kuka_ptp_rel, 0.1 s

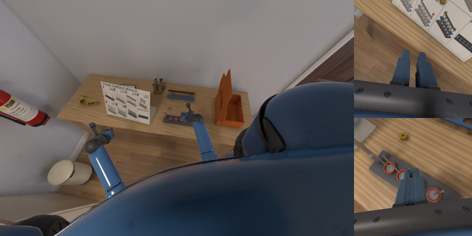R joints 12 -8 97 20 -48 151, 532 -251 927, 70 11 -71, 16 -99 0, 2. L joints 13 -5 109 14 -61 160, 550 276 1013, 70 -6 -71, -8 -100 0, 16. Torso joints 830. Base. Camera 92 -25 1739, 46 -18 -87, -37 -93 0

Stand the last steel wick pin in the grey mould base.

R: PTP_REL {A1 -0.01, A2 0.09, A3 -0.67, A4 0.18, A5 0.54, A6 -0.26}
R: GRIP(0.3)
